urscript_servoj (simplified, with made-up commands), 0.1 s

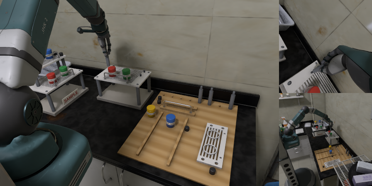R joints -9 45 78 20 1, 749 121 244, 0 1 -100, 99 14 0, 10, tips 15 35 125, 22 61 126, 4 59 125. Torso joints 712. Base. Camera -147 -313 601, 81 24 -53, 25 -97 -6
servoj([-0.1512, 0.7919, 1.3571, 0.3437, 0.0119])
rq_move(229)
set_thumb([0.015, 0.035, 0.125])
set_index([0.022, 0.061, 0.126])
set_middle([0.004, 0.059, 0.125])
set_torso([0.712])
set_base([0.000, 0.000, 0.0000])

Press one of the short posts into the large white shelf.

servoj([-0.1494, 0.8088, 1.3700, 0.3104, 0.0210])
rq_move(255)
set_thumb([0.014, 0.046, 0.122])
set_index([0.022, 0.057, 0.126])
set_middle([0.004, 0.053, 0.123])
set_base([0.000, 0.000, 0.0002])
